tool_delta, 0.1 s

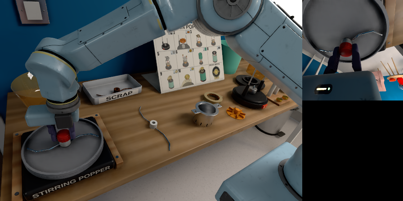R -168 361 337, 1 100 0, 96 0 28, 30. Camera 440, 6 57 82, 99 -11 0

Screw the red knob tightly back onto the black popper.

R493498500500500552471
